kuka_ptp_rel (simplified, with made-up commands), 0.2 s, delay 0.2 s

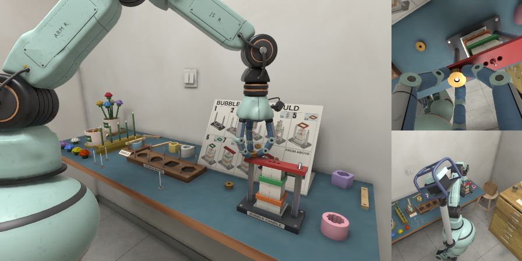R joints 79 36 89 10 55 89, 91 -545 969, 0 1 -100, -99 -10 0, 23, tips 0 -20 146, 19 6 146, -13 14 146. Torso joints 271. Base. Camera -466 -466 1174, 96 13 -26, 13 -99 -2

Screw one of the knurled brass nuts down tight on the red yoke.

PTP_REL {A1 -1.35, A2 2.67, A3 -7.45, A4 -0.37, A5 4.82, A6 -4.64}
GRIP(43.0)
SET_thumb({thumb_x 0.0, thumb_y -10.8, thumb_z 0.4})
SET_index({index_x 8.2, index_y 7.1, index_z 0.4})
SET_middle({middle_x -11.4, middle_y 4.2, middle_z 0.3})
